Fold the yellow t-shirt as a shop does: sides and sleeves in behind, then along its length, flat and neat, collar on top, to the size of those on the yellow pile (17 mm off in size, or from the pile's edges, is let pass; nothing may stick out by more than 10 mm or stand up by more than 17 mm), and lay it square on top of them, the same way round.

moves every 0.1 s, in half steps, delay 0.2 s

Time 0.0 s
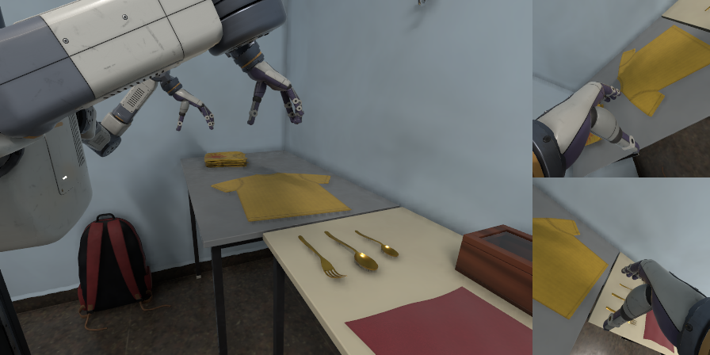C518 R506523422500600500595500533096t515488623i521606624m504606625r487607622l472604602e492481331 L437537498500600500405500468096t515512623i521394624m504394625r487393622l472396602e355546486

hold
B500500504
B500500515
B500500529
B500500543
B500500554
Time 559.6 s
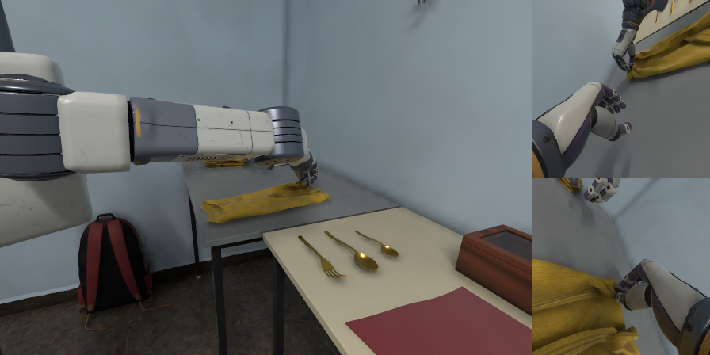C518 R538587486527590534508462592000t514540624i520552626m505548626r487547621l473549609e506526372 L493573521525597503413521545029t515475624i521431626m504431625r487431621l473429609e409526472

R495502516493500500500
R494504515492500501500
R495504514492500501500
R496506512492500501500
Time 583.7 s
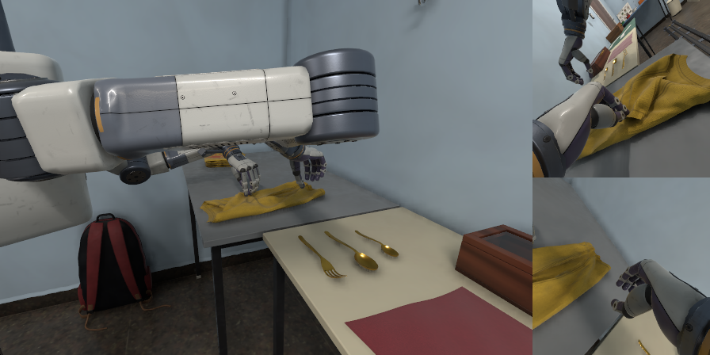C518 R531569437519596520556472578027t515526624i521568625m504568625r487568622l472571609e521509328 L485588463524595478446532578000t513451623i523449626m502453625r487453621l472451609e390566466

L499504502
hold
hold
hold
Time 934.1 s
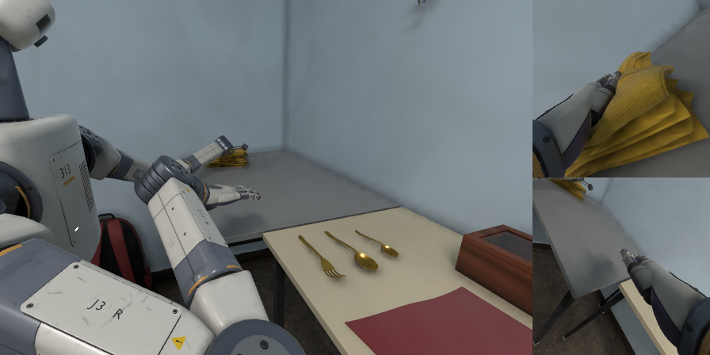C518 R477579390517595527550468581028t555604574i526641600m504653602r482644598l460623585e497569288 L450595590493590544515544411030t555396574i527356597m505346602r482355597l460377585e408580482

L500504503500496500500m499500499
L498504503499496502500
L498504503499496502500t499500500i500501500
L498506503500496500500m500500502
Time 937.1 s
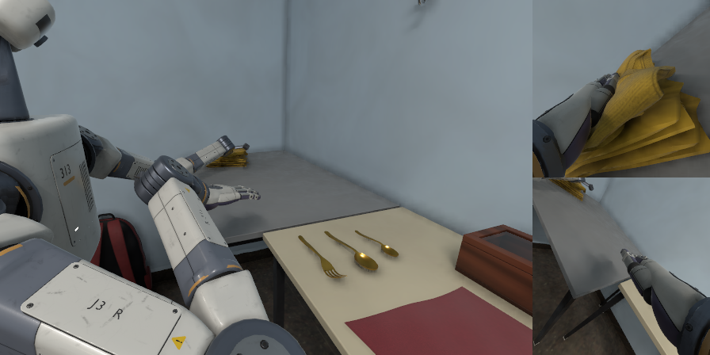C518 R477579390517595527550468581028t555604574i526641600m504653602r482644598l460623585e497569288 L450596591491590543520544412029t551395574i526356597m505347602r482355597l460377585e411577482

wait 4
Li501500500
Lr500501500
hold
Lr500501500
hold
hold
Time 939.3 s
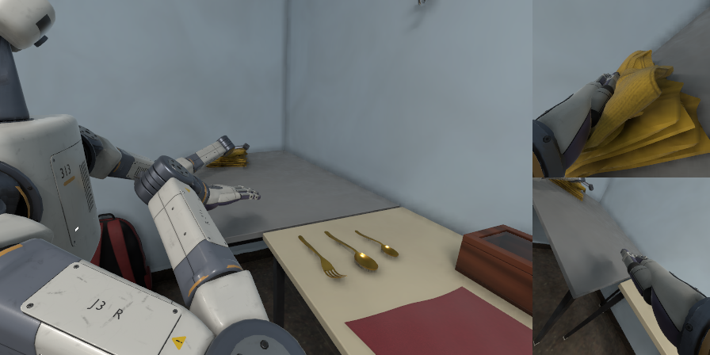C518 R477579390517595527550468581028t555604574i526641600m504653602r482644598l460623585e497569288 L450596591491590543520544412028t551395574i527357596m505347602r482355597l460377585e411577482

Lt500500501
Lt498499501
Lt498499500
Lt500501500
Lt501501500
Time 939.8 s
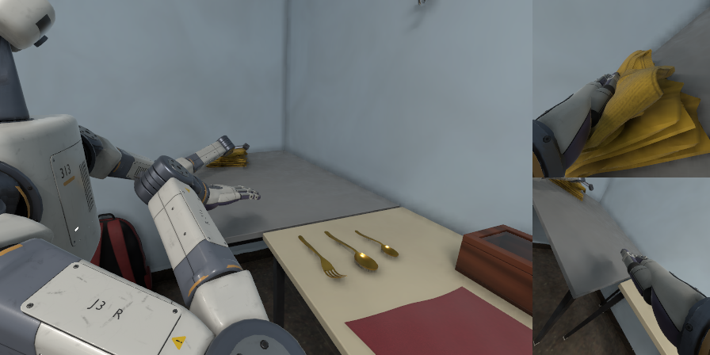C518 R477579390517595527550468581028t555604574i526641600m504653602r482644598l460623585e497569288 L450596591491590543520544412028t550395575i527357597m505347602r482355597l460377585e411577482

Lt502501500
Lt501500500r501501501
hold
L500500500
L500496500
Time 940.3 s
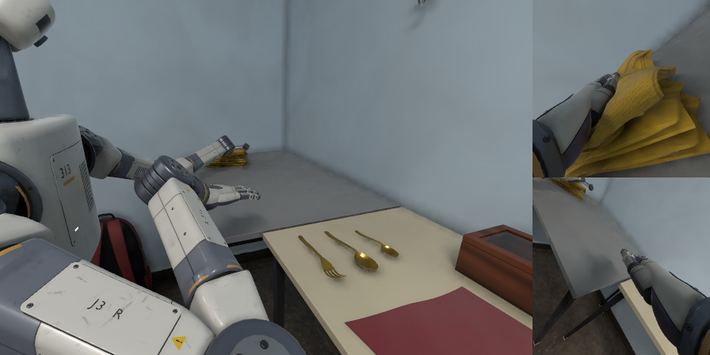C518 R477579390517595527550468581028t555604574i526641600m504653602r482644598l460623585e497569288 L449596591491590543520544412028t551395574i527357597m505347602r483355598l460377585e411577482

L499490502
L499484502r499500500
L500480500
L500476500t502500500
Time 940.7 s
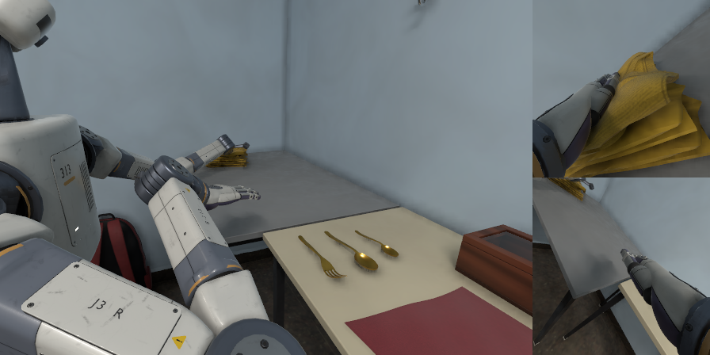C518 R477580390517595527550468581028t555604574i526641600m504653602r482644598l460623585e497569288 L449594591490590542520544412028t551395574i527357597m505347602r483356598l460377585e411577482

L498470499496500499500t504501500r500499499
L497464498494500498500t504501500
L497464498494500498500
L496466499493500500500
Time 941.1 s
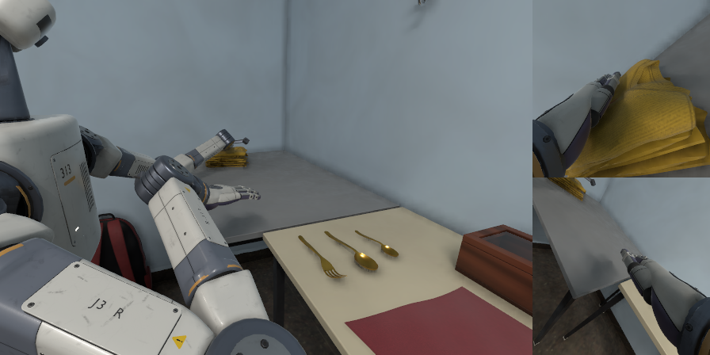C518 R477580390517595527550468581028t555604574i526641600m504653602r482644598l460623585e497569288 L449588591491591540520541411029t554396574i527357597m505347602r482355597l460377585e411574483

L494468498491500498500
L494472498491500498500
L491474498493500500500
L490476497494502498500
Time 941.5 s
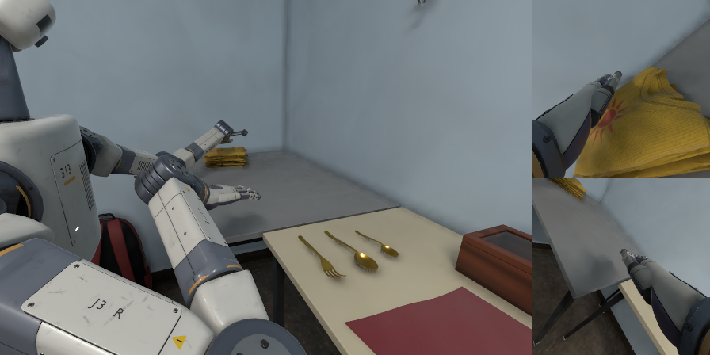C518 R477580390517595527550468581028t555604574i526641600m504653602r482644598l460623585e497569288 L448581590492593535521536409029t556396574i527357597m505347602r482355597l460377585e413570485

L490476497492502497500
L487478498491502498500
L484476498491504498500
L483478500493504500500
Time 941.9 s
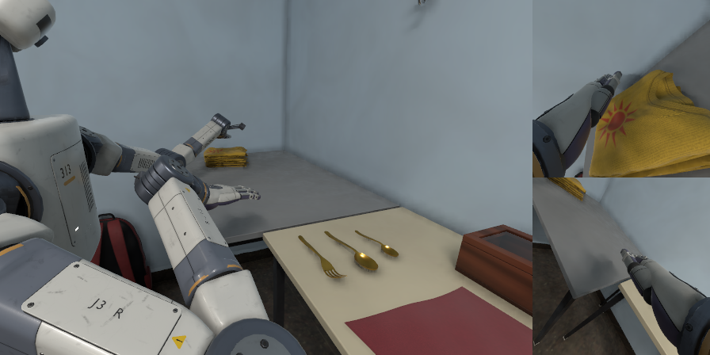C518 R477580390517595527550468581028t555604574i526641600m504653602r482644598l460623585e497569288 L446576590494595531520531407029t556396574i527357597m505347602r482355597l460377585e412568486

L480478500491504498500
L478478499491504498500
L477478497491506498500
L475482496491506498500
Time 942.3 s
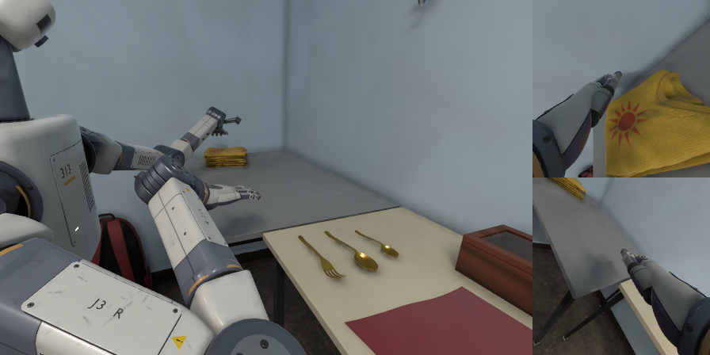C518 R477580390517595527550468581028t555604574i526641600m504653602r482644598l460623585e497569288 L441571589496597524517524405029t556396574i527357597m505347602r482355597l460377585e411564488

L474482498491506498500
L473482499491506498500
L470484500488508499500
L468486499488508499500
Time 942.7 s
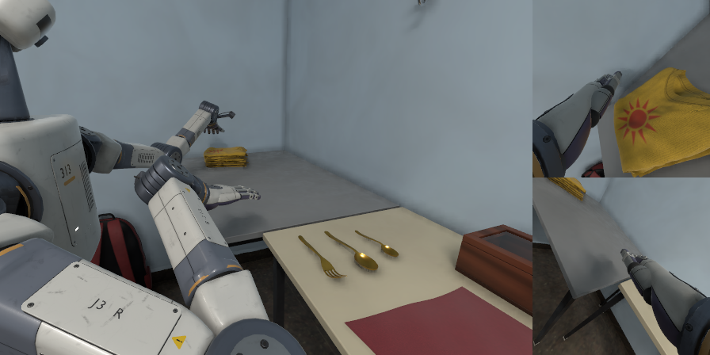C518 R477580390517595527550468581028t555604574i526641600m504653602r482644598l460623585e497569288 L437568588497598518514519403029t556396574i527357597m505347602r482355597l460377585e409563489

L473488499491506498500
hold
hold
hold
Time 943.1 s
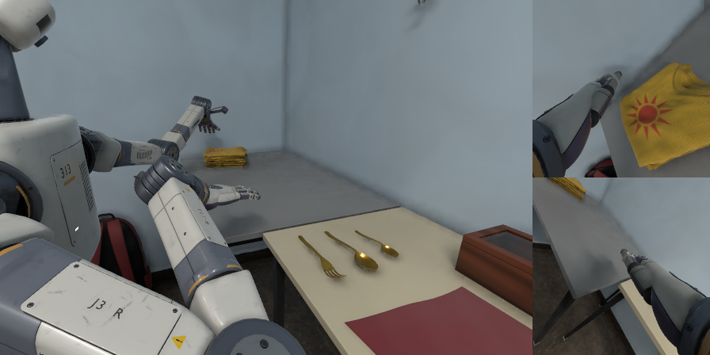C518 R477579390517595527550468581028t555604574i526641600m504653602r482644598l460623585e497569288 L431565588499599511509511401029t556396574i527357597m505347602r482355597l460377585e406559491

hold
L530508500504502501500
L559514502509502502500
L572520502510502503500
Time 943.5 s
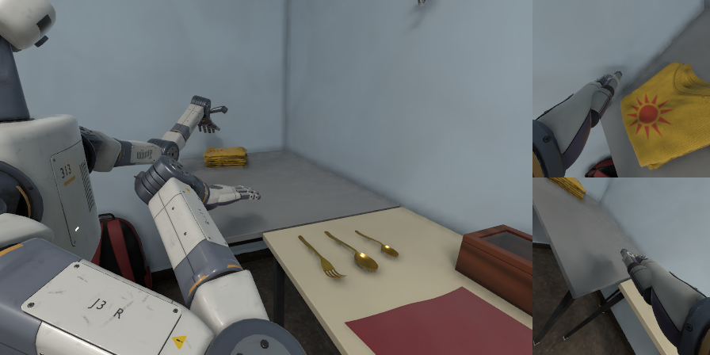C518 R477579390517595527550468581028t555604574i526641600m504653602r482644598l460623585e497569288 L433565588499599513509513401029t556396574i527357597m505347602r482355597l460377585e407559490

L567518501512502501500
L562518501510502500500
L559518502510502500500
L554520501510502500500
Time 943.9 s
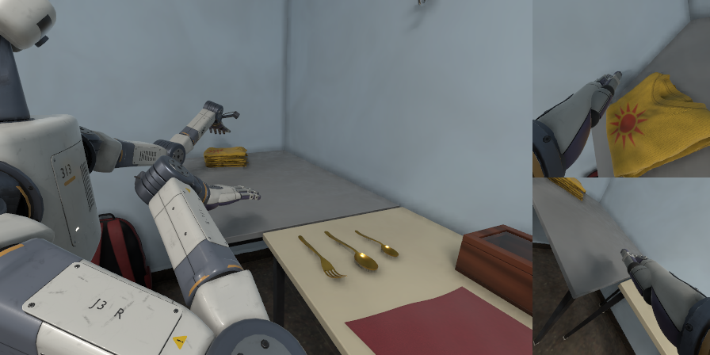C518 R477580390517595527550468581028t555604574i526641600m504653602r482644598l460623585e497569288 L446569589498598519507520402029t556396574i527357597m505347602r482355597l460377585e412560489

L552520501510502500500
L547520501510500500500
L542520501510500500500
L536522502508502499500
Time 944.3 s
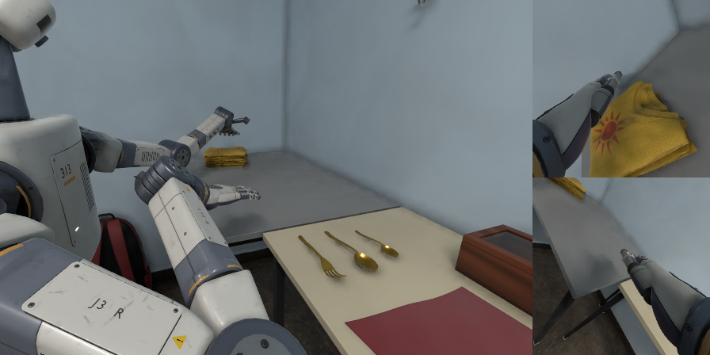C518 R477580390517595527550468581028t555604574i526641600m504653602r482644598l460623585e497569288 L458573589498596526506526404029t556396574i527357597m505347602r482355597l460377585e417560486

L533522503507502500500
L526522502507500500500
L520520503507500500500
L513520502507500500500
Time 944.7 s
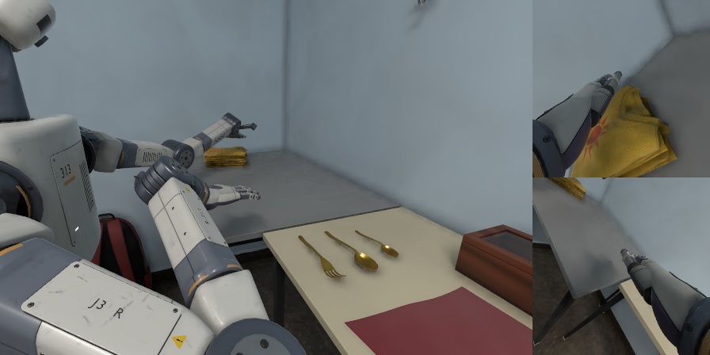C518 R477580390517595527550468581028t555604574i526641600m504653602r482644598l460623585e497569288 L466578590498594533505533406029t556396574i527357597m505347602r482355597l460377585e422560484

L509520502508500499500
L503524502507500500500
L500526503507500500500
L499526502507500500500
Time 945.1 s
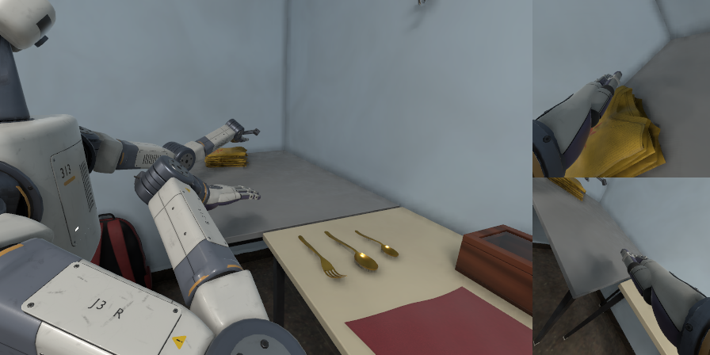C518 R477580390517595527550468581028t555604574i526641600m504653602r482644598l460623585e497569288 L468582591498593537505537407029t556396574i527357597m505347602r482355597l460377585e422562483

L499526502507500500500
L500526503
L500522503503500500500
L499518502
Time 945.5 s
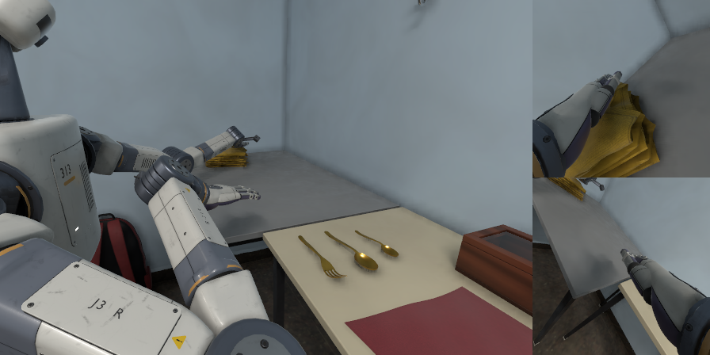C518 R477580390517595527550468581028t555604574i526641600m504653602r482644598l460623585e497569288 L468587591498591542505542409029t556396574i527357597m505347602r482355597l460377585e421566482

L500516500
L500516500502500501500
L500514500
L500514500
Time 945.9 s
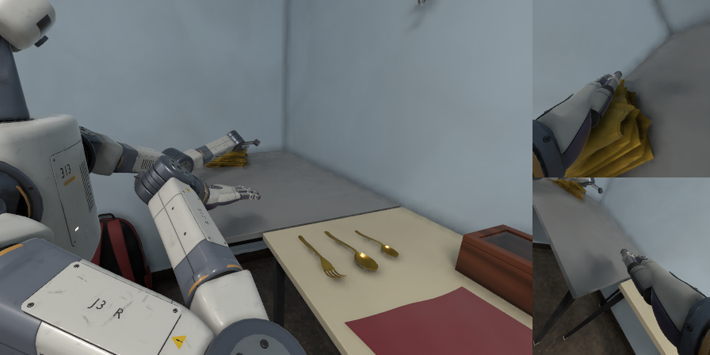C518 R477580390517595527550468581028t555604574i526641600m504653602r482644598l460623585e497569288 L468591592498590543505543410029t556396574i527357597m505347602r482355597l460377585e420568482

L500514500
L500514500
L500512500
L500510500
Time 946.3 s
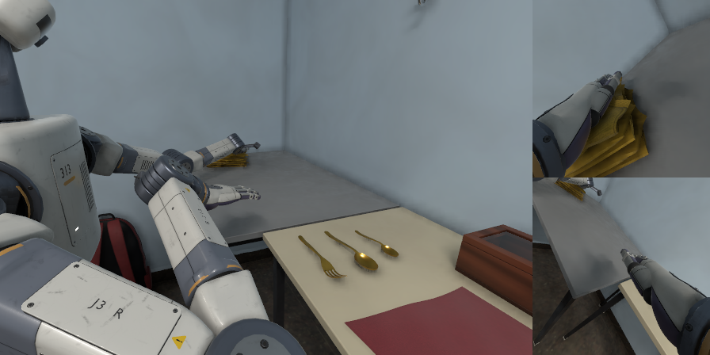C518 R477580390517595527550468581028t555604574i526641600m504653602r482644598l460623585e497569288 L468594592497590543505543410029t556396574i527357597m505347602r482355597l460377585e420569482

L500510500r500501501
hold
hold
hold
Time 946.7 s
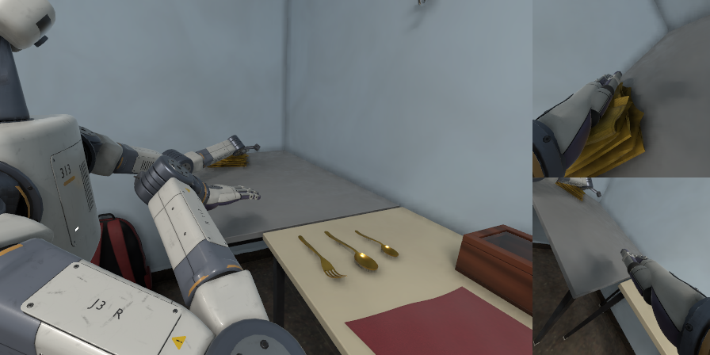C518 R477580390517595527550468581028t555604574i526641600m504653602r482644598l460623585e497569288 L468596592497590544505544410029t556396574i527357597m505346602r483355597l460377585e420569482

hold
L500504500r500501502
L500506500
hold
Lm499501501r499501500l500501501
Lr499500499
hold
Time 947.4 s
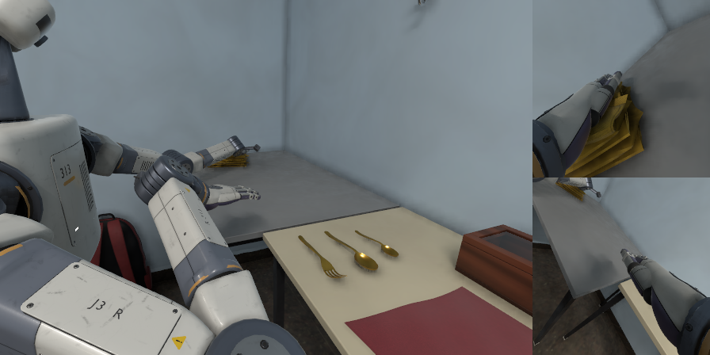C518 R477580390517595527550468581028t555604574i526641600m504653602r482644598l460623585e497569288 L468596592497590544505544410029t556396574i527357597m505346602r483354597l460377585e420569482

Li500500499r499500499
Lr499500499
Lr499500498
Lr500499497
Li500500501m501500500r500498496l499500500
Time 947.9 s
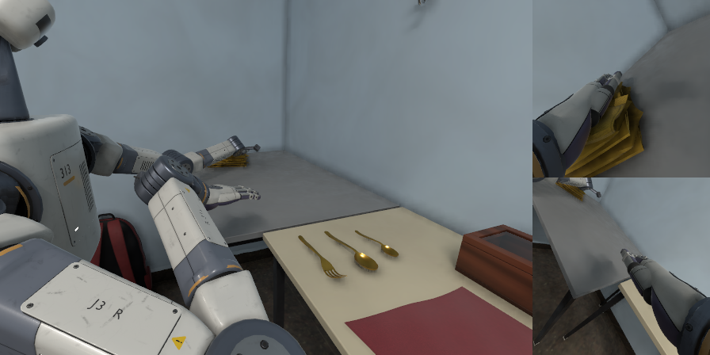C518 R477579390517595527550468581028t555604574i526641600m504653602r482644598l460623585e497569288 L468596592497590544504544410029t556396574i527357596m504347602r482356599l460377585e420569482

Lr499497494
Lr499497494
Lr499496492
Lr499495490
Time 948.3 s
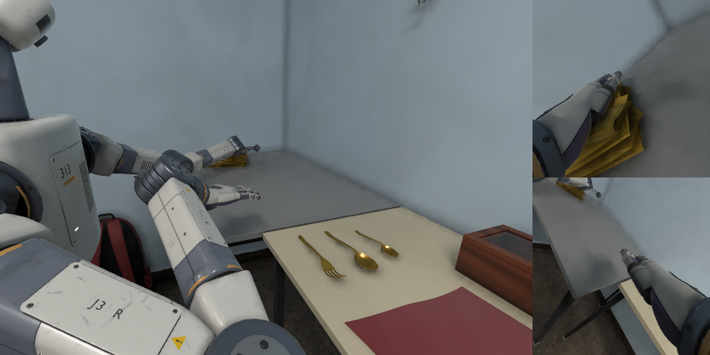C518 R477580390517595527550468581028t555604574i526641600m504653602r482644598l460623585e497569288 L468596592497590544504544410029t556396574i527356597m504347602r482355597l460377585e420569482

Lr499496491
Lr500501502l500501501
Lr501503506
hold
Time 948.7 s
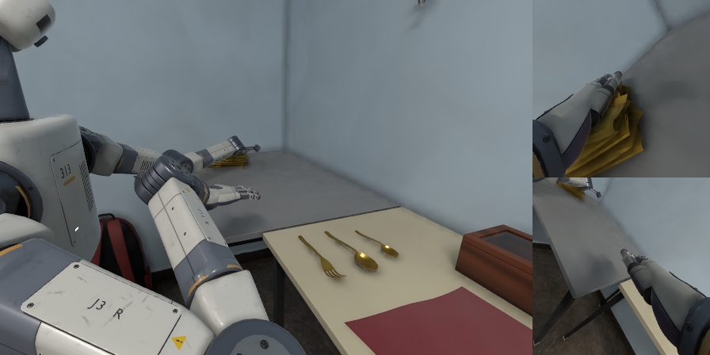C518 R477580390517595527550468581028t555604574i526641600m504653602r482644598l460623585e497569288 L468596592497590544505544410029t556396574i527356597m505347602r481350588l460377585e420569482

Lm499500500r501503505l501501500
Lr500502504
hold
Lm500500501r500502502l500500501
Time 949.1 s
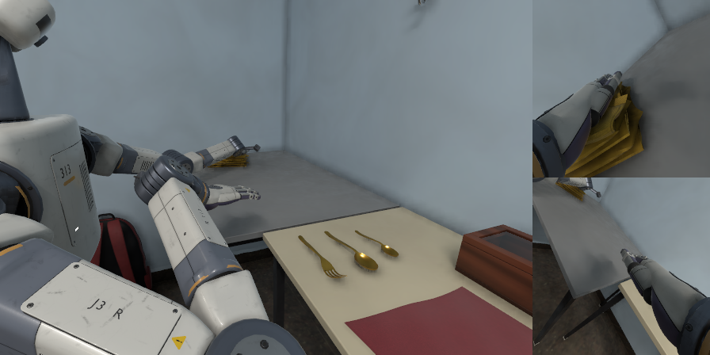C518 R477579390517595527550468581028t555604574i526641600m504653602r482644598l460623585e497569288 L468596592497590544505544410029t556396574i527356597m504346602r482353595l460378585e420569482

hold
hold
hold
Lm500501500
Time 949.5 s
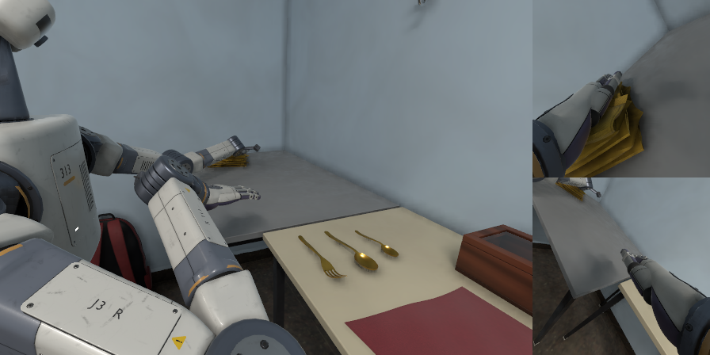C518 R477579390517595527550468581028t555604574i526641600m504653602r482644598l460623585e497569288 L468596592497590544505544410030t556396574i527356597m504346601r482355597l460377585e420569482

Lr501501501
Lm500500499
Lm500501499
Lm500501499r500501501
Lm500501498
Ll499500500
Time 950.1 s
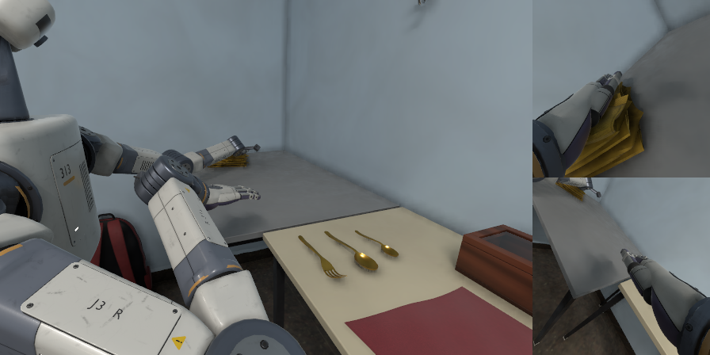C518 R477579390517595527550468581028t555604574i526641600m504653602r482644598l460623585e497569288 L468596592497590544505544410029t556396574i527357597m504348604r483355597l460377586e420569482

Lm500498495
Lm500498495
Lm500498498
Lm500499501
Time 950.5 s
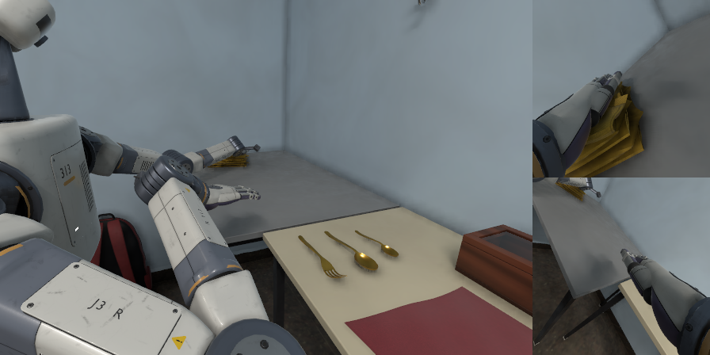C518 R477580390517595527550468581028t555604574i526641600m504653602r482644598l460623585e497569288 L468596592497590544505544410029t556396574i527357597m504346599r483355597l460377585e420569482

Lm500498500r500501502
Lm500501503
Lm500502503l500501500
hold
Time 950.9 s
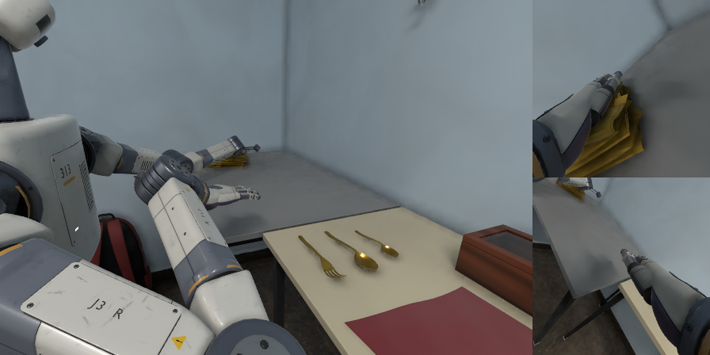C518 R477579390517595527550468581028t555604574i526641600m504653602r482644598l460623585e497569288 L468596592497590544505544410030t556396574i527357597m504344599r482355597l460377585e420569482

hold
Ll501500500
Ll501500501
hold
hold
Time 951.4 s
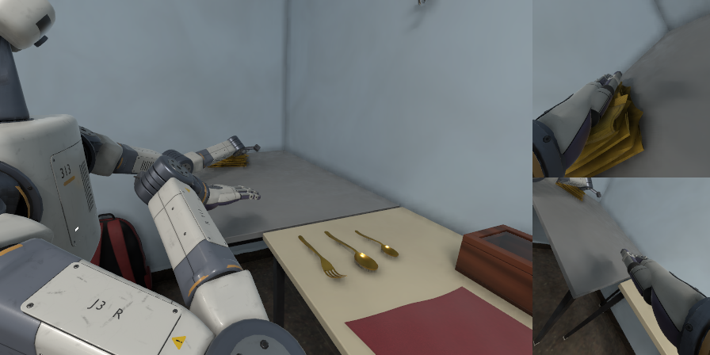C518 R477579390517595527550468581028t555604574i526641600m504653602r482644598l460623585e497569288 L468596592497590544505544410030t556396574i527357597m504346602r482355598l460377585e420569482

hold
hold
Lr500502501
hold
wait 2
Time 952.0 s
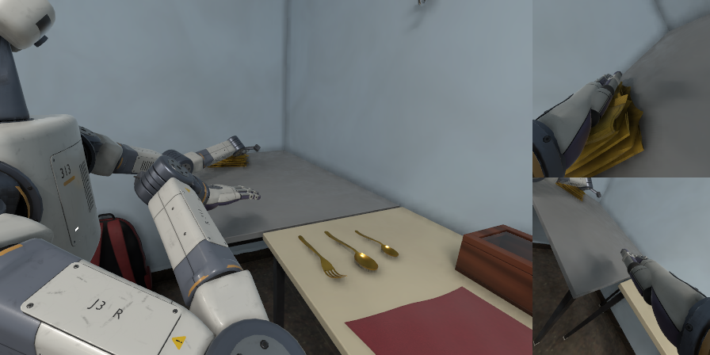C518 R477579390517595527550468581028t555604574i526641600m504653602r482644598l460623585e497569288 L468596592497590544505544410029t556396574i527357597m504346602r482356598l460377585e420569482

L500496500l499500500
L500490500
L499486502r499501501
L499482502501500498500
L499478502r500499500
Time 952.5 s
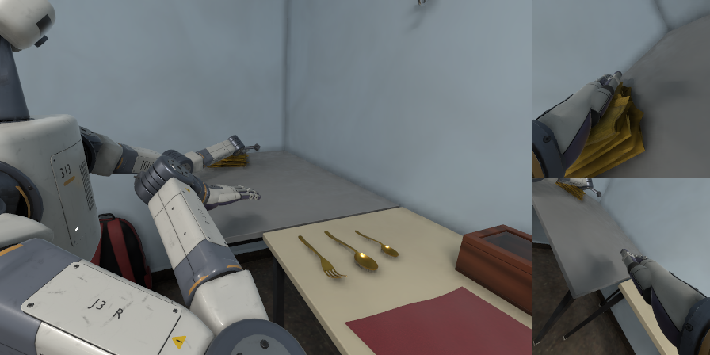C518 R477580390517595527550468581028t555604574i526641600m504653602r482644598l460623585e497569288 L468595591497590543505543410029t556396574i527357597m504346602r482356598l460377585e420569482

L497474500l501500500
L496468499497500500500r501499499
L491468498497498500500
L488472499
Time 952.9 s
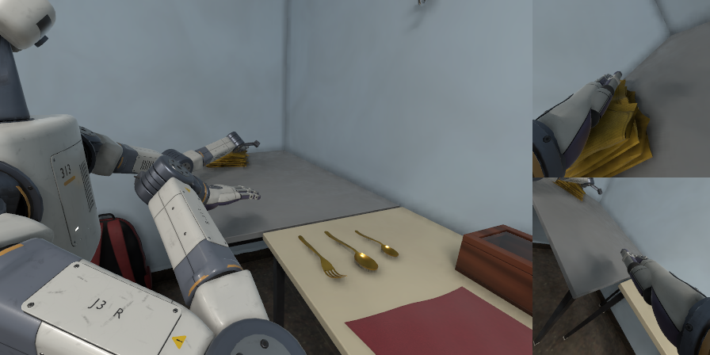C518 R477580390517595527550468581028t555604574i526641600m504653602r482644598l460623585e497569288 L467590592498590544505544410029t556396574i527357597m504346602r482355598l460377585e420568482

L486480499498498499500
L480486497498498499500
L472492497500496500500
L461496495
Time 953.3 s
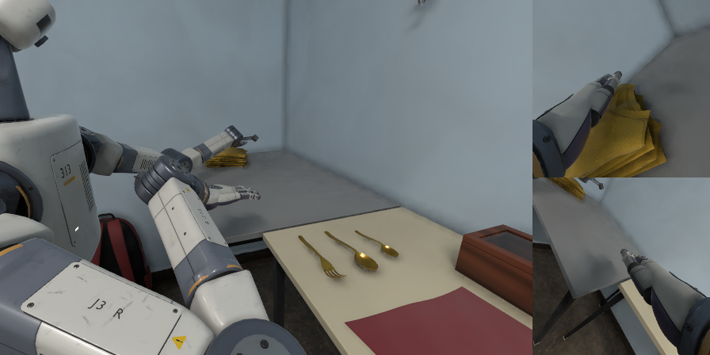C518 R477580390517595527550468581028t555604574i526641600m504653602r482644598l460623585e497569288 L465585591497591542506542410029t556396574i527357597m504347602r483355597l461377585e419568483

L449498494500494500500
L442496494500494500500
L439496494499494502500
L442498494499494502500
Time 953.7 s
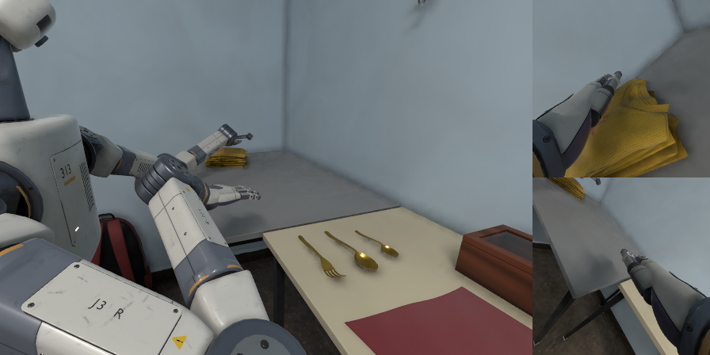C518 R477580390516595527550468581028t555604574i526641600m504653602r482644598l460623585e497569288 L455583590496591542510543410029t556396574i527357597m504347602r483355597l461377585e411575483

L446498495500494500500
L454500495500496500500
L461500495500496500500
L472504497
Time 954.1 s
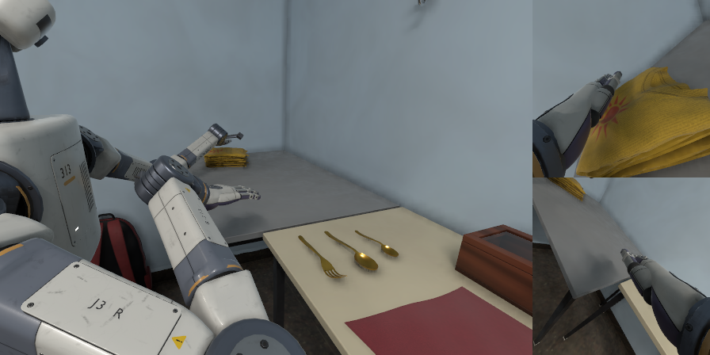C518 R477580390516595527550468581028t555604574i526641600m504653602r482644598l460623585e497569288 L445583589494590542513543410029t556396574i527357597m504347602r483355597l461377585e404579483

L480510497500498500500
L483518500
L486522499500498500500
L490524500
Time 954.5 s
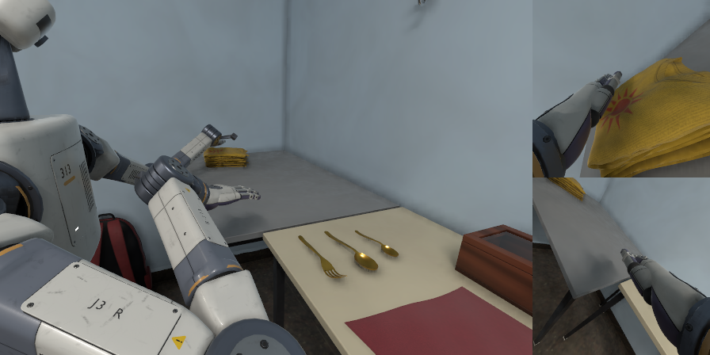C518 R477580390516595527550468581028t555604574i526641600m504653602r482644598l460623585e497569288 L437584588494590542515543411029t556396574i527357597m504347602r483355597l461377585e398583482

L493522500502498501500
L497520500
L500516500
L500516500
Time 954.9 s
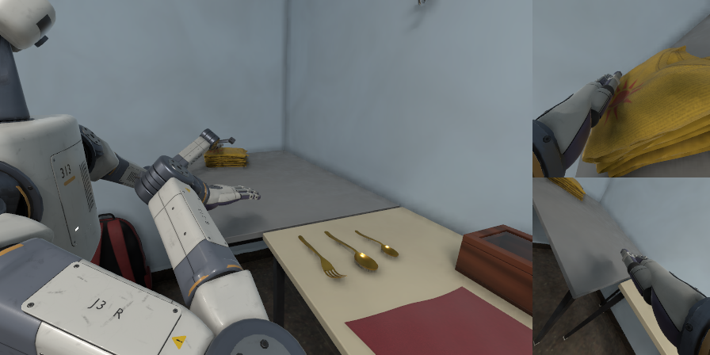C518 R477580390517595527550468581028t555604574i526641600m504653602r482644598l460623585e497569288 L435589588493590543516543411029t556396574i527357597m504347602r483355597l461377585e397585481

L500514500
L500514500
L500512500
L500512500
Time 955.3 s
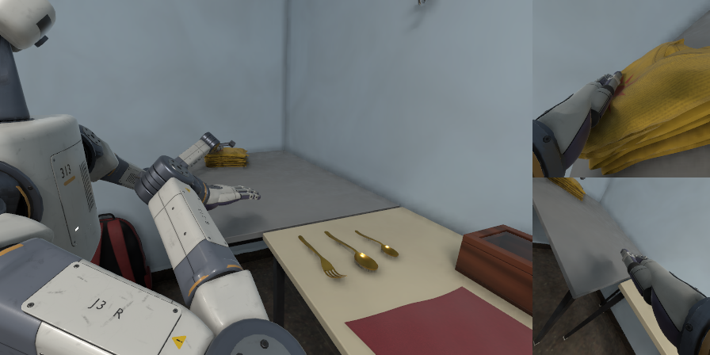C518 R477580390517595527550468581028t555604574i526641600m504653602r482644598l460623585e497569288 L435592588493590543516543411029t556396574i527357597m504347602r483355597l461377585e397586481

L500512500
L500512500
L500510500
hold
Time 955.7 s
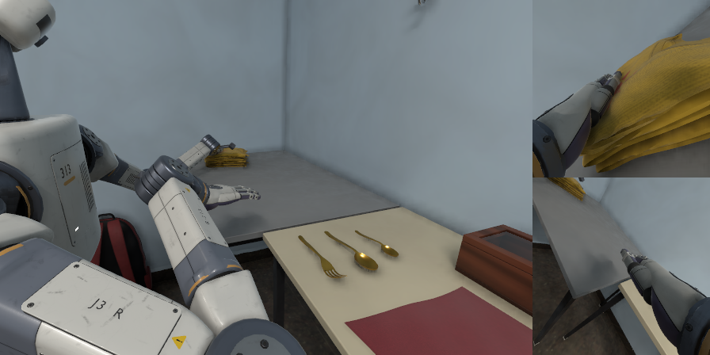C518 R477580390517595527550468581028t555604574i526641600m504653602r482644598l460623585e497569288 L435595588493590543516543411029t556396574i527357597m504347602r483355597l461377585e396587480

hold
Lr500500501
hold
hold
